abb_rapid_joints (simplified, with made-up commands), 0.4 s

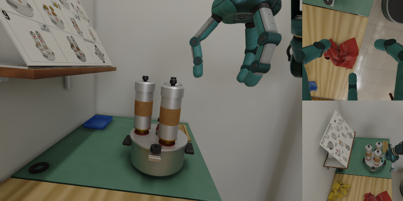R joints -35 80 61 -36 -110 -146, 590 282 336, 3 0 -100, -93 36 -3, 90, tips 0 -53 152, 46 26 153, -46 27 152. Torso joints 576. Base. Camera 719 571 341, 3 -97 -22, -100 -4 7
MoveAbsJ [-35.2,79.6,61.4,-35.9,-110.1,-145.7], v10, fine, tool0;
g_MoveTo 89.6;
Set_thumb [0.0,-53.2,152.5];
Set_index [45.7,26.4,152.6];
Set_middle [-46.1,26.6,152.3];
Set_torso [575.8];
Set_base [0.0,0.0,0.0];

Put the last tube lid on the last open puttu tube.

MoveAbsJ [-38.3,78.5,62.8,-35.9,-109.7,-146.1], v80, fine, tool0;
g_MoveTo 90.1;
Set_thumb [0.0,-53.5,152.5];
Set_index [46.3,26.2,152.6];
Set_middle [-46.2,27.1,152.3];
